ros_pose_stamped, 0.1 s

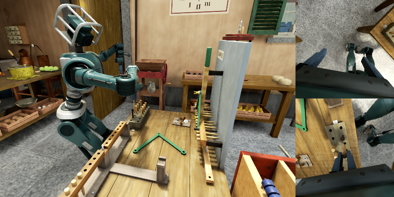R 353 -147 172, 0 0 -100, -88 47 0, 14. L 298 280 294, 0 0 -100, 0 -100 0, 110. Base. Camera 223 -1120 571, 21 91 -37, 97 -23 -1
right_pose: {position: {x: 0.3526, y: -0.1467, z: 0.1721}, orientation: {x: -0.513, y: 0.858, z: -0.001, w: 0.002}}
right_gripper: {position: 0.0140}
left_pose: {position: {x: 0.2982, y: 0.2795, z: 0.2940}, orientation: {x: 1.000, y: 0.001, z: -0.002, w: 0.000}}
left_gripper: {position: 0.1100}
base: {forward: 0.0000, left: 0.0000, turn_left: 0.000}

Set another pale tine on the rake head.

right_pose: {position: {x: 0.3445, y: -0.1608, z: 0.2211}, orientation: {x: -0.513, y: 0.858, z: 0.000, w: 0.001}}
right_gripper: {position: 0.0000}
left_pose: {position: {x: 0.2981, y: 0.2795, z: 0.2939}, orientation: {x: 1.000, y: 0.001, z: -0.002, w: 0.000}}
